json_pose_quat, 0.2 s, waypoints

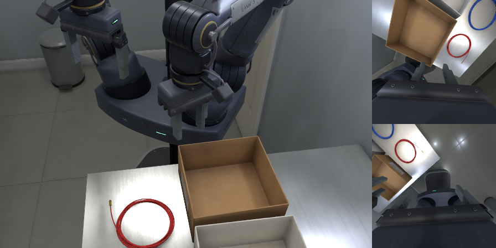R 374 46 304, 0 0 -100, 0 -100 0, 110. L 373 252 213, -1 0 -100, 86 -50 -1, 45. Camera 826 470 698, -65 -32 -69, -45 89 1
{"right": {"position": [0.374, 0.046, 0.304], "rotation": [0.001, 1.000, 0.000, -0.001], "gripper": 0.110}, "left": {"position": [0.373, 0.252, 0.213], "rotation": [0.002, -0.867, -0.498, 0.003], "gripper": 0.045}}

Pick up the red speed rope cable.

{"left": {"position": [0.398, 0.226, 0.181], "rotation": [0.001, -0.787, -0.617, -0.001]}}
